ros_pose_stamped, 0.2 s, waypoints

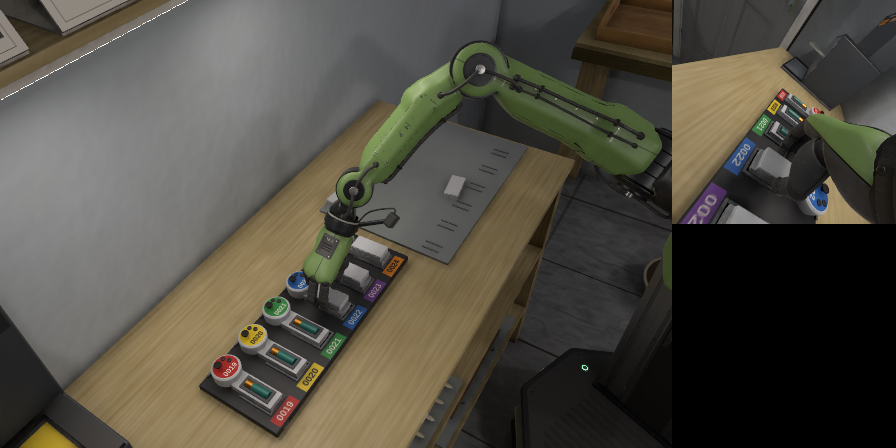R 569 -437 51, 2 -8 -100, 93 36 -1, 27, tips 13 25 124, 24 67 124, 7 68 125, -10 43 56. Base. Camera 923 171 918, -38 -61 -70, -82 57 -5
pose: {position: {x: 0.5693, y: -0.4370, z: 0.0507}, orientation: {x: 0.565, y: 0.824, z: -0.025, w: 0.032}}
gripper: {position: 0.0274}
thumb: {thumb_x: 0.0135, thumb_y: 0.0251, thumb_z: 0.1239}
index: {index_x: 0.0244, index_y: 0.0672, index_z: 0.1242}
middle: {middle_x: 0.0068, middle_y: 0.0679, middle_z: 0.1254}
ring: {ring_x: -0.0099, ring_y: 0.0434, ring_z: 0.0560}
base: {forward: 0.0000, left: 0.0000, turn_left: 0.000}

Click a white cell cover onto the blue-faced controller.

pose: {position: {x: 0.5641, y: -0.4353, z: 0.0402}, orientation: {x: 0.564, y: 0.825, z: -0.026, w: 0.026}}
gripper: {position: 0.0134}
thumb: {thumb_x: 0.0185, thumb_y: 0.0623, thumb_z: 0.1080}
index: {index_x: 0.0217, index_y: 0.0493, index_z: 0.1190}
middle: {middle_x: 0.0051, middle_y: 0.0480, middle_z: 0.1172}
ring: {ring_x: -0.0099, ring_y: 0.0425, ring_z: 0.0560}
